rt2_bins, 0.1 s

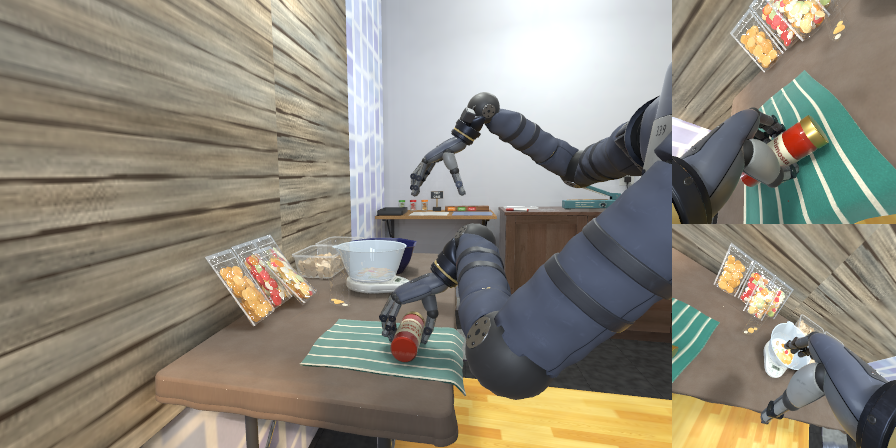R 486 -358 293, 0 0 -100, 100 0 0, 96, tips 15 -12 123, 21 106 124, 4 106 125, -13 107 122, -28 104 102. L 480 -79 23, 8 6 -100, -98 -16 -9, 41, tips 15 -18 124, 21 -73 125, 5 -74 125, -13 -76 121, -28 -88 110. Camera 256 674 337, 45 -89 -12, -90 -44 -3

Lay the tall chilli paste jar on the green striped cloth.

0 128 128 128 128 128 128 11 128 134 129 128 122 129 128 122 128 128 122 128 128 123 130 128 128 127 128 128 128 187 127 139 133 129 121 130 128 125 129 128 127 129 128 128 128
